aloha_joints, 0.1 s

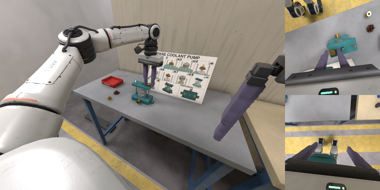R joints 125 24 -80 103 -52 104 -93, 318 -61 243, 0 0 -100, 0 -100 0, 128. L joints -61 140 65 62 112 -96 -160, 559 346 137, 0 0 -100, -2 100 0, 38. Torso joints 280. Base. Camera 138 56 407, 64 52 -57, 63 -78 0
[-1.060, 2.449, 1.132, 1.090, 1.958, -1.670, -2.796, 0.30, 2.185, 0.413, -1.395, 1.792, -0.908, 1.819, -1.625, 1.00, 0.280, 0.000, 0.000, 0.000]

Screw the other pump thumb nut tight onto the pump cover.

[-1.043, 2.458, 1.133, 1.076, 1.965, -1.692, -2.791, 0.34, 2.185, 0.414, -1.394, 1.793, -0.908, 1.819, -1.624, 1.00, 0.280, 0.000, 0.000, 0.000]
